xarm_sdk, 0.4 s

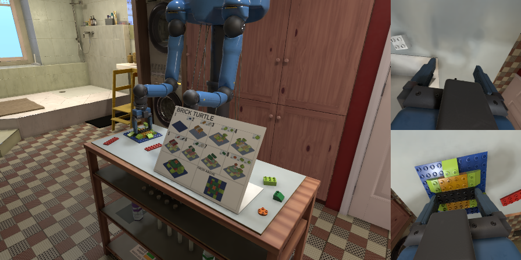R 474 -112 52, 0 0 -100, 100 -8 0, 89. L 455 242 67, 1 0 -100, -100 9 -1, 94. Base. Camera 1271 968 554, -71 -60 -36, -65 76 0
right.set_servo_cartesian([474.3, -112.3, 52.5, 179.9, 0.0, 85.3])
right.set_gripper_position(802)
left.set_servo_cartesian([454.6, 241.5, 66.7, -179.4, 0.1, -95.1])
left.set_gripper_position(848)
base.move(0.0, 0.0, 0.0)

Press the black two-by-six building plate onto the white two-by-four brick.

right.set_servo_cartesian([479.6, -112.3, 49.3, 180.4, -0.1, 85.3])
right.set_gripper_position(696)
left.set_servo_cartesian([460.3, 240.9, 64.5, -179.8, 0.1, -95.1])
base.move(0.7, 0.1, 0.0)
